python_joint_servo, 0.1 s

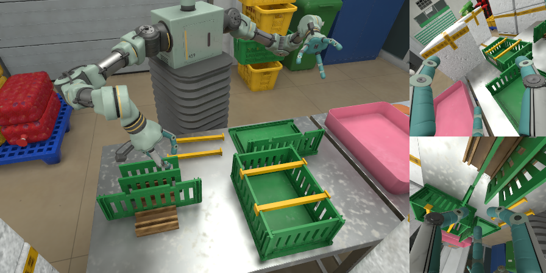R joints 74 69 -60 88 -113 108 9, 502 -410 233, 16 37 -91, -91 40 0, 40, tips 0 -28 146, 24 14 147, -24 14 146. L joints 26 58 3 122 -114 68 -113, 521 283 357, 73 -62 -29, -64 -77 2, 142, tips 0 82 147, 71 -41 147, -71 -41 147. Torso joints 386. Base. Camera 986 -613 776, -60 44 -67, 59 81 -1
right.servo_j([1.295, 1.203, -1.046, 1.543, -1.971, 1.884, 0.153])
right.gripper.move(0.040)
right.move_thumb(0.000, -0.028, 0.146)
right.move_index(0.024, 0.014, 0.147)
right.move_middle(-0.024, 0.014, 0.146)
left.servo_j([0.451, 1.004, 0.053, 2.132, -1.992, 1.189, -1.969])
left.gripper.move(0.142)
left.move_thumb(0.000, 0.082, 0.147)
left.move_index(0.071, -0.041, 0.147)
left.move_middle(-0.071, -0.041, 0.147)
torso.move(0.386)
base.move(0.000, 0.000, 0.000)

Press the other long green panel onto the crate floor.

right.servo_j([1.272, 1.271, -1.066, 1.354, -1.918, 1.887, -0.105])
left.servo_j([0.452, 1.004, 0.052, 2.131, -1.992, 1.189, -1.969])
